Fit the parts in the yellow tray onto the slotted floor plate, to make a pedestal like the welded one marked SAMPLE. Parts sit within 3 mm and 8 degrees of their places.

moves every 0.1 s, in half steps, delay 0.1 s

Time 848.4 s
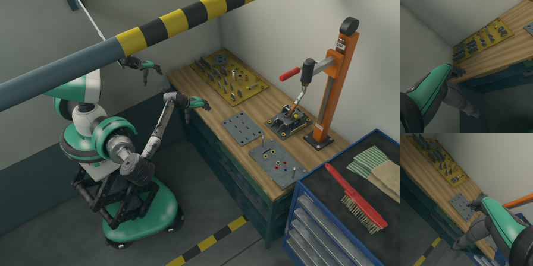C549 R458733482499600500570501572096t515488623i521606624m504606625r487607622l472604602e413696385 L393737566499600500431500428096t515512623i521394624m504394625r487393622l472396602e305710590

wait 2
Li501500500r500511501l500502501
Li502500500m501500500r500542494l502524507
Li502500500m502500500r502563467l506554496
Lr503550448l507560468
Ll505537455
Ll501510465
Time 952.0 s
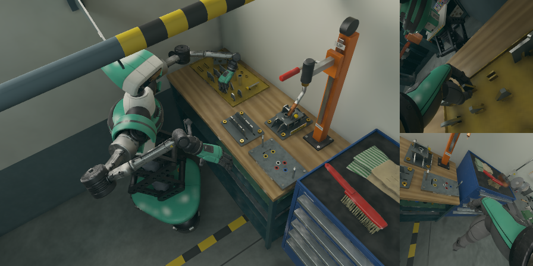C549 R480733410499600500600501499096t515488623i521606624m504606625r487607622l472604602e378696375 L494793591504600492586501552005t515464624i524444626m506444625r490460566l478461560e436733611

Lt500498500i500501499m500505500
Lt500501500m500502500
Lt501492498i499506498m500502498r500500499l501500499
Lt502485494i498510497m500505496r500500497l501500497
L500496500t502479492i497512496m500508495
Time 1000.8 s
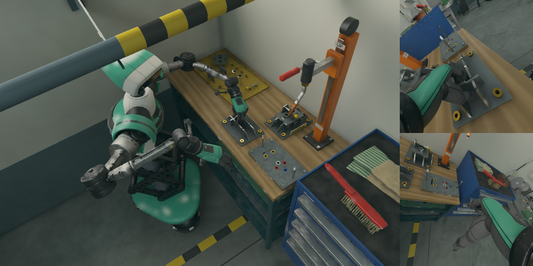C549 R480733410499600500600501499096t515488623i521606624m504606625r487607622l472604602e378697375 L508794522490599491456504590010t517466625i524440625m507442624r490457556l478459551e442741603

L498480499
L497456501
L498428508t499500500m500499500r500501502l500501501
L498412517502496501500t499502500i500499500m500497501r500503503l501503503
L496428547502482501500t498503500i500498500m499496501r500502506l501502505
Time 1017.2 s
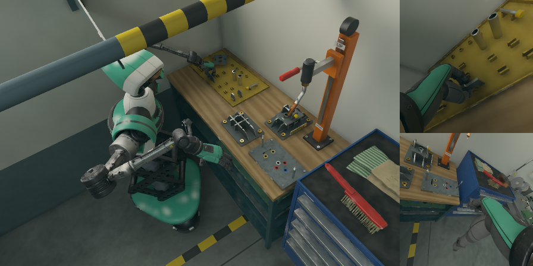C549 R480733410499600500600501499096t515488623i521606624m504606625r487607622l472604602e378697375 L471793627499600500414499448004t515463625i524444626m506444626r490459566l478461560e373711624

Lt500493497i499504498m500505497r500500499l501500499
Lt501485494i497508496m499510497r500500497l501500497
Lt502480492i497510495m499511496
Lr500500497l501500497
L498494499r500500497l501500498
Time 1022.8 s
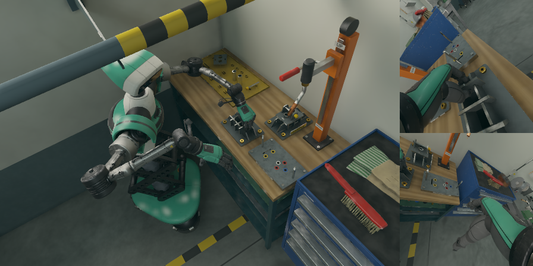C549 R480733410499600500600501499096t515488623i521606624m504606625r487607622l472604602e379697375 L519790502504600501454501589001t516461624i524445625m508446625r490457556l478458551e453742588

L499510502
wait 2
L497502501t502486495i498507497m498509495
Lt501495498i499502499m499503498
Lt500501500i500499500m500499500
Lt500501500i500499500
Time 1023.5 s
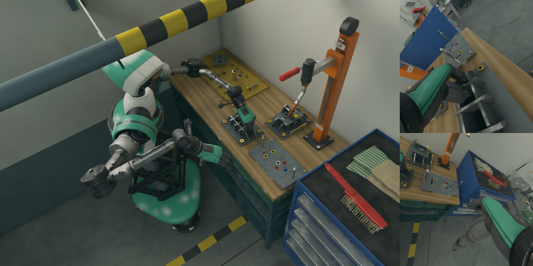C549 R480733410499600500600501499096t515488623i521606624m504606625r487607622l472604602e379697375 L519792502504600501453501588002t516462624i524444625m508445625r490457556l478458551e453743588

Lt500502500i500499500m500499500
L500500500t500503500i500498500m500498500
Lt500504500i500496500m501496500
Lt500502500
Lt500501500m500497500r500501504l500502503
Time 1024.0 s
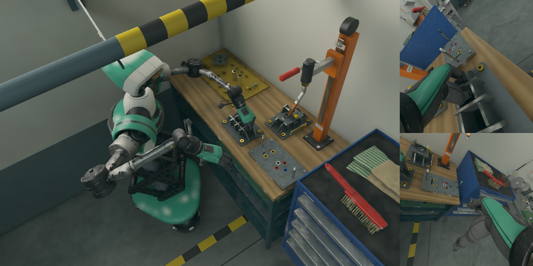C549 R480733410499600500600501499096t515488623i521606624m504606625r487607622l472604602e379697375 L519792503504600501453501588010t516466624i524441626m508441625r490457556l478458551e453743588

Lm498499500l500501503
L500494500r500502507l501502506
L500472500r500501504l501500504
L500446504t499503500i500498500m500498500r500500504l500500503e505472507
L498424517500498500500t499509500i500492500m500492500r500500502l500500502e502462519
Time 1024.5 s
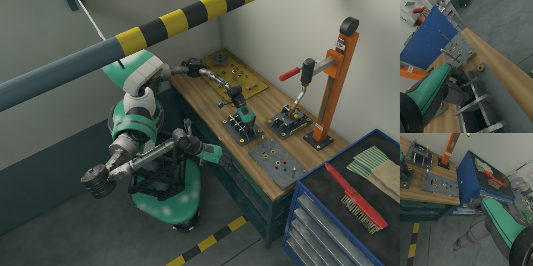C549 R480733410499600500600501499096t515488623i521606624m504606625r487607622l472604602e379697375 L519788503504600501454501589012t516466624i524439626m507439625r490459563l478460557e454740589

L493416535500494500500t500514500i500487500m500487500r500500502e492464529
L488440566499488502500t500517500i500484500m500484500r500500502e472476551
L484472595499484502500t500518500i500483500m500483500r500500502l501500501e454484566
L481494610501484503500t500518500i500483500m500482500r500501501
L483498611499484502500t500518500i500483500m500482500l500501501
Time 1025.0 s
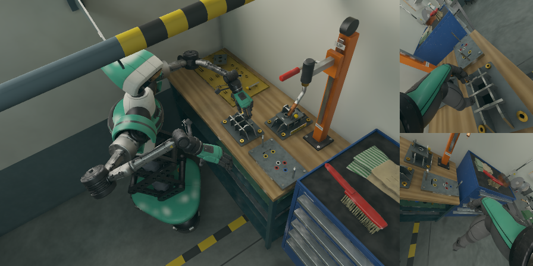C549 R480733410499600500600501499096t515488623i521606624m504606625r487607622l472604602e378697375 L516774519504600501445502584055t515488624i524418626m507418626r490459566l479460559e445734603

L484502609499482502500t501514501i500483500m500483500l500501501
L482500608501482503500t500514499i500485498m499485499
L481500610501482503500t500510498
L483500611499482502500m500495500
L483500611499482502500
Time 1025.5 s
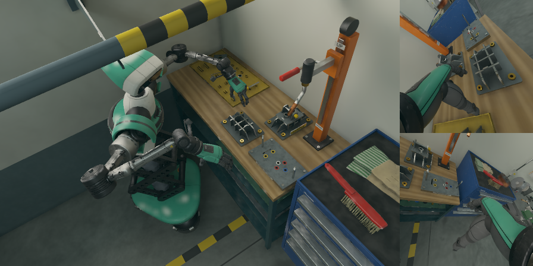C549 R480733410499600500600501499096t515488623i521606624m504606625r487607622l472604602e378697375 L511774549503600501432501573096t515511623i524398625m506395625r490460566l479461560e426731618

L481500610501482503500i500496499
L482502608502482501500
L484500609500482500500
L483500611499482502500
L481500610501482503500
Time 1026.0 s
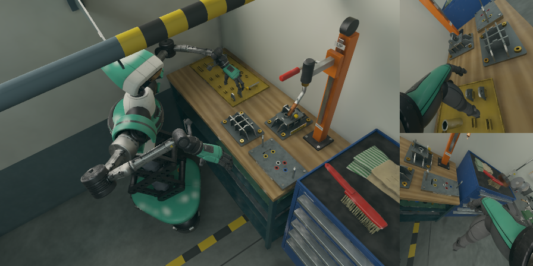C549 R480733410499600500600501499096t515488623i521606624m504606625r487607622l472604602e378697375 L506774579502600501420501560096t515512623i524394624m507393626r490460566l479461560e408725625

L481500610501482503500
L482500608500482500500
L482500608500482500500
L481500610499482502500
L481500610499482502500
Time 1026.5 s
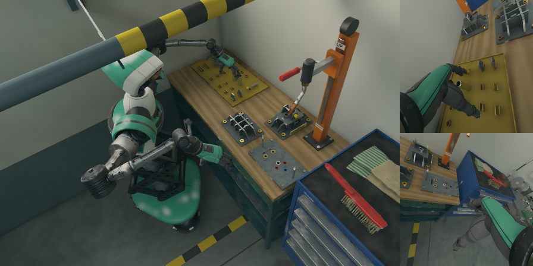C549 R480733410499600500600501499096t515488623i521606624m504606625r487607622l472604602e378697375 L501774609501600500411501546096t515512623i524394624m507393626r490460566l479461560e397720627

L481502610501482503500
L482500608502482501500
L482500608500482500500e493504501
L481500610499482502500
L482500608501482503500
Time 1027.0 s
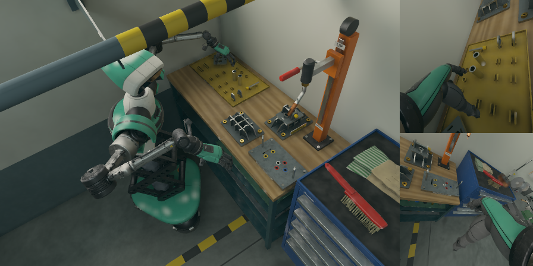C549 R480734410499600500600501499096t515488623i521606624m504606625r487607622l472604602e379698375 L496775638500600500405500530096t515512623i524394624m507393626r490460566l479461560e394719627

L482498608502482501500
L481502607502482501500
L481502607500482500500
L482510604500482500500e542516497
L487540581502486501500e546518494
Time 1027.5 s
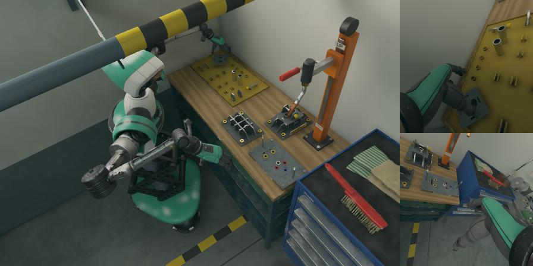C549 R480733410499600500600501499096t515488623i521606624m504606625r487607622l472604602e379697375 L491775668499600499401499514096t515512623i524394624m507393626r490460566l479461560e402723627

L491564552502492501500e540522492
L497562523502496501500e527518496
L501544507
L502522501
L498510499
